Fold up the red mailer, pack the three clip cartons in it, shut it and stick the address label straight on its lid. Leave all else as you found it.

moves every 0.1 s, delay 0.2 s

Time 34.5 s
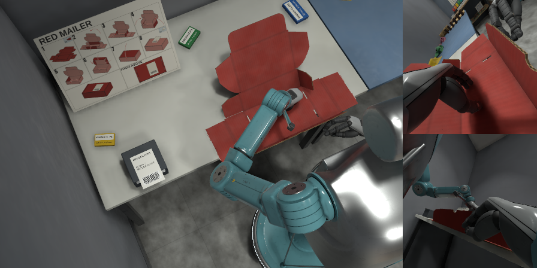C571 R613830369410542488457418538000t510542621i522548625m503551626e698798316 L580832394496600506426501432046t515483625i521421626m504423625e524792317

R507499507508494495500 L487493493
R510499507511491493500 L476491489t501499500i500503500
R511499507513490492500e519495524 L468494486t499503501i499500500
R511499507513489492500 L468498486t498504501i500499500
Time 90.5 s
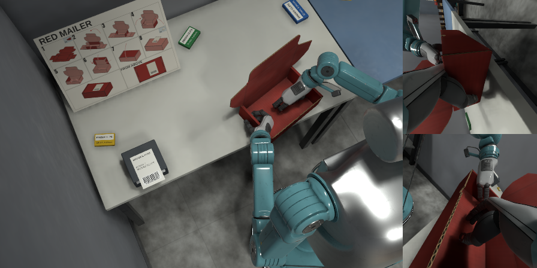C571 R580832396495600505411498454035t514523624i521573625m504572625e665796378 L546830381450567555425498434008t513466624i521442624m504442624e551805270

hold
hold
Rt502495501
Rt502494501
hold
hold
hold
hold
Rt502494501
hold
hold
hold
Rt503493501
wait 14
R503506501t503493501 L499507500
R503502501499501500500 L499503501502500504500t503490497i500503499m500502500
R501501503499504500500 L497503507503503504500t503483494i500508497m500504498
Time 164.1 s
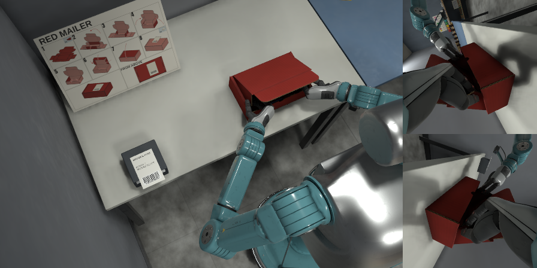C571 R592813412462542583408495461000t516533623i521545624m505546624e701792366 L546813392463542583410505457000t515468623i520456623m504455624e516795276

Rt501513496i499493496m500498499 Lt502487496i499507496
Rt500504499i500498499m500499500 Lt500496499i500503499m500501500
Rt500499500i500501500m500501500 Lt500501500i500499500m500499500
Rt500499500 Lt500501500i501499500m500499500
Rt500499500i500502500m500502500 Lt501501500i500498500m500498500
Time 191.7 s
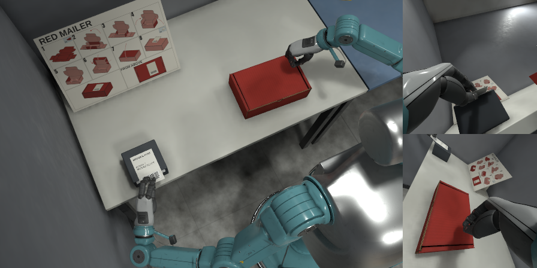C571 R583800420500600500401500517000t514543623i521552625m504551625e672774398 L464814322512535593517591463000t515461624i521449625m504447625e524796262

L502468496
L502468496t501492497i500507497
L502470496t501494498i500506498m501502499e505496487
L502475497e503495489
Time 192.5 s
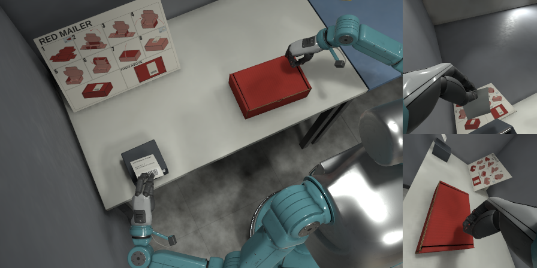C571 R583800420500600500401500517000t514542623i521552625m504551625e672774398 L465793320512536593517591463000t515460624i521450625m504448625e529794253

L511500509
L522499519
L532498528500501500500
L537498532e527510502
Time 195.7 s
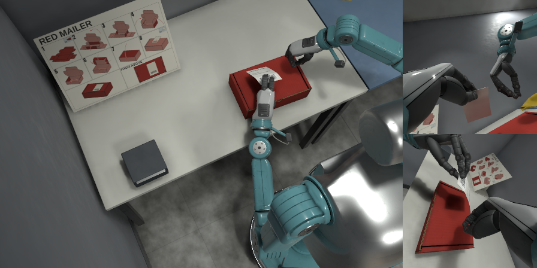C571 R583800420500600500401500517000t514542623i522552626m504551625e672774398 L558789398519535592514591462000t515460624i521450625m504448625e553807275

B510472503
B505484502
hold
hold
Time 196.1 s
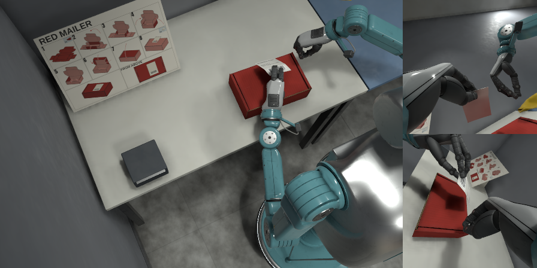C571 R591800429500600500401500516000t514542623i522552626m504551625e679774406 L566789407518535592514591462000t515460624i521450625m504448625e561807282

hold
hold
hold
hold
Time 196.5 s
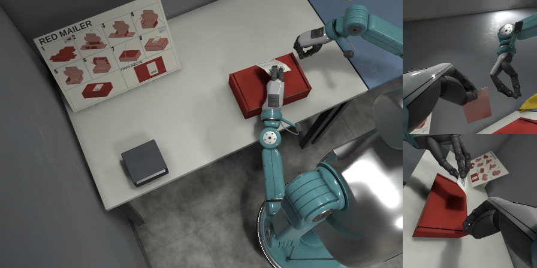C571 R590800428500600500401500516000t514542623i522552626m504551625e680774407 L566789406518535592514591462000t515460624i521450625m504448625e562807283

R499500500 L500506500
R499499500 L500512500
L500510500
hold
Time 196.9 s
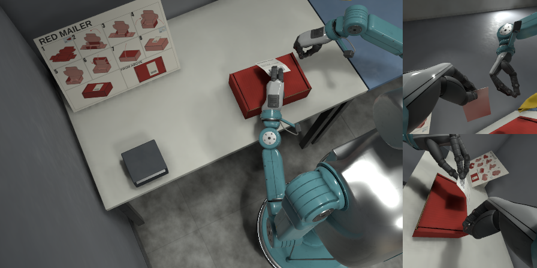C571 R590800428500600500401500516000t514542623i522552626m504551625e680774407 L566791406518535592514592462000t515460624i521450625m504448625e564807283

hold
hold
R488502497499497500500 L499507503
R475505495498493500500i499498499 L497513505
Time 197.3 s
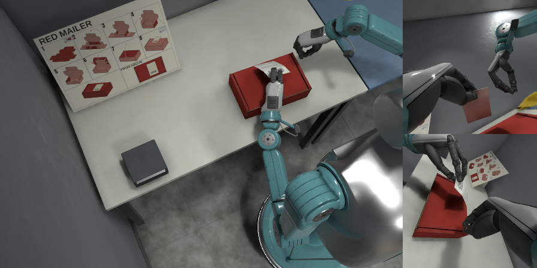C571 R590800428500600500401500516000t514542623i522552626m504551625e679774407 L566793406518535592514591462000t515460624i521450625m504448625e569807283

R464507493497491500500 L497517504500501499500
R459507493497490500500 L499518501e508500503
R458507492497489500500 L500518498e504500499
R459507492497489501500 L501517496e503499497
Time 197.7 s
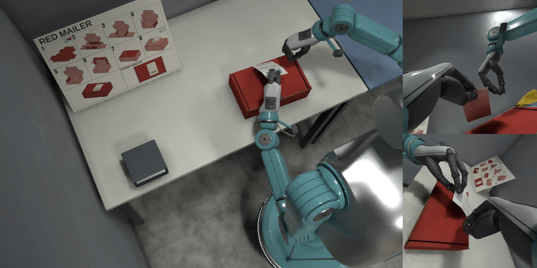C571 R579802426501600497400501506000t514542623i521552625m504551625e671774407 L565798407519535592514591462000t515460624i521450625m504448625e573807285

R465511492497491501500 L502517496e502499497
R473514493498493500500 L502517495e501499497
R485518494499496500500 L502517495e500500497
R495519496 L501515496e498500497
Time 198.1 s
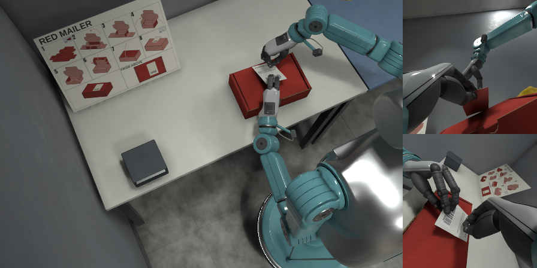C571 R563806422501600492400500491000t514542623i521552625m504551625e653770406 L565805406519535592515591462000t515460624i521450625m504448625e575806285

R500518498 L501509498e498500498
R500514499
R500511499
R501511499
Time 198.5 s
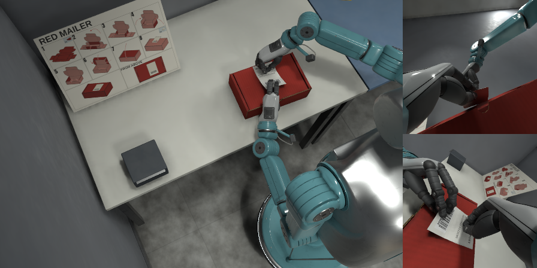C571 R560814421501600492401500489000t514542623i521552625m504551625e649772403 L566810404519535592515591462000t515460624i521450625m504448625e575806284

R502511500i500499500
hold
Rt502517493i499490496m500497499
Rt505532484i498481490m501493496 Lm499500500
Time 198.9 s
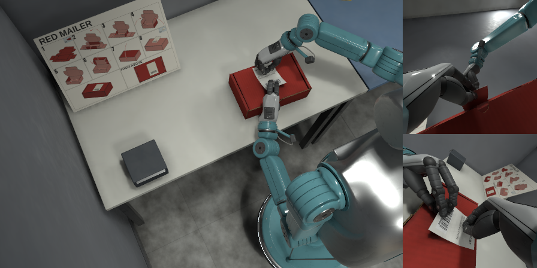C571 R560814421500600492401499489000t514541623i521550625m504548624e649772402 L566810404519535592514591462000t515461624i521449626m504449624e575806284

R503510500t506539477i498476485m501490494 Lt500494498i500504498m499500500
Rt507537478 Lt500498499i500502499m501500500
Rt507535479i497476486 Lt500501500i500499500m501500500e495500498
Lt500502500m501499500
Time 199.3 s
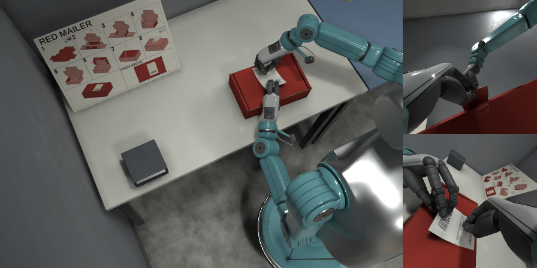C571 R560814421500600492401499489000t514546622i521549625m505548623e649773402 L566810404519535592515591462000t515461624i521449625m503449624e575806284

Lt500502500i500498500m500497500
Lt500502500i500497500m500496500
Lt500505500i500492500m500493500
Rt505527484i498480489m500492496 Lt500507500i500491500m500493501
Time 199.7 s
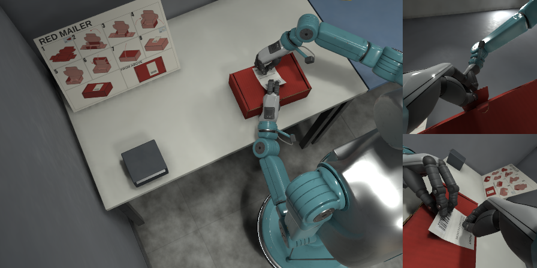C571 R560814421500600492401499489000t514548622i522550625m505548623e649772402 L566810404519535592514591462001t515464624i521448625m505447624e574806284

Rt504520489i498485493m499495498 Lt501507500
Rt502513493i499490496m499498500 L499500501i500497500
Rt502505496i501495498m499501501 Lt501503500
Rt501498500i502501501m499504503 Lt500501500
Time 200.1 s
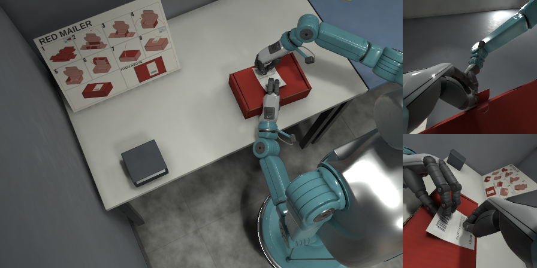C571 R560814421500600492401499489000t513546622i520550625m504549623e649773402 L566810404519535592514591462017t515471624i521439625m505440625e574806284

Rt500497500i501502501 Lm500499500
Rm499505503 L500500501t500499500e496501498
Ri501503501 Lt500498500
L500499501
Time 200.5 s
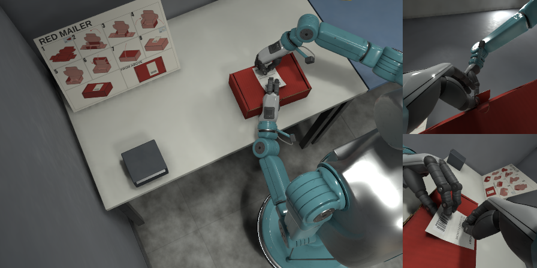C571 R560814421500600492401499489000t513542622i522549625m503548623e649773402 L566810404519535592514591462019t515473624i521439625m505439625e573806284

R503510500m499505503 Lt500498500
L500498498t500498500
Rt499500499 L501497496
Ri501504501 L502498494t501497499
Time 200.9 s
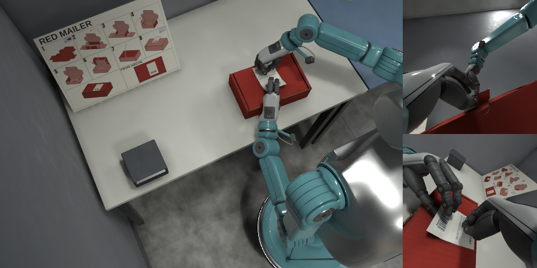C571 R560814421500600492401499489000t513542622i522549625m503548623e649773402 L566810404519535592514591462018t515472625i521439625m505439625e572807283

L503499492
L503499490500500500500t503496499
L504499489t504496499
L504499488t505496499
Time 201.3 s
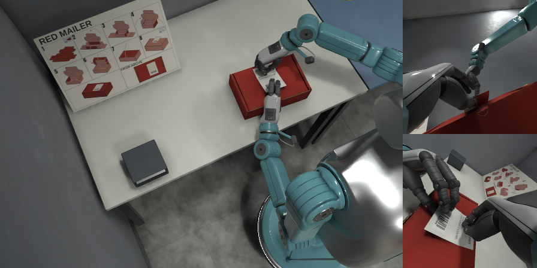C571 R560815420500600492401499489000t513542622i523549625m503548623e649773402 L567809402519535592514591462018t512471624i521439625m505439625e573806281

L505499488t505495499
Ri500503501 L504501489t501499500
L504501491t499500501
L504500490
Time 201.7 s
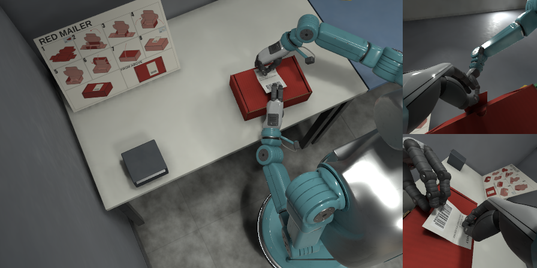C571 R560814420500600492401499489000t513542621i523549625m503548623e649773402 L568809397519535592514591462014t517467624i521439625m505439625e575805277

L504500489
L504501489
Ri500502501 L504501489e503496489
L502501493
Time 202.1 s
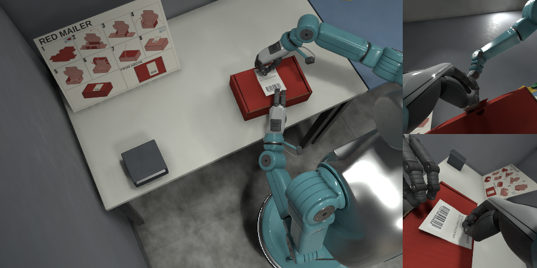C571 R560814420500600492401499489000t513542621i523550625m503548623e649773402 L570809393519535592514591462014t516468625i521439625m505439625e578804273

hold
hold
hold
hold
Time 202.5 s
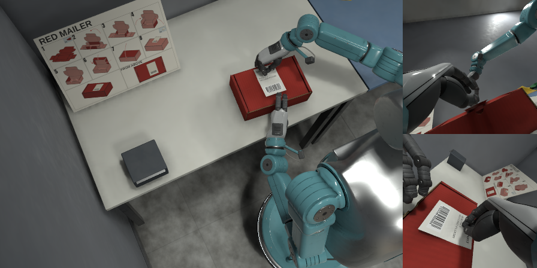C571 R560814420500600492401499489000t513542621i522549625m503548623e649773402 L571809390519535592514591462014t516468625i521439625m505439625e578803269

R502501501500502499500 L496497491
R502492501500504499500i500502501 L490493481
R502486498 L478491477
R502485492t501507498i499495498m500499499 L468490479
